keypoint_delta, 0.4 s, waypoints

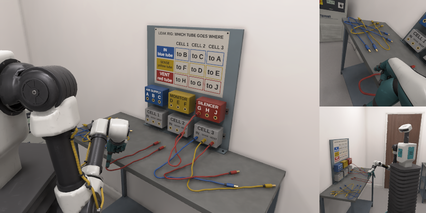R -207 571 879, -24 97 0, -2 0 100, 68, tips 15 -10 123, 15 102 125, 6 43 74, -10 40 66, -21 39 59. Base. Camera 636, 0 36 93, 100 -1 0

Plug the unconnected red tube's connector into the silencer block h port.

R512500502492499508505501495t500506500i499492501m500500499r500500499l500500501 B500500500
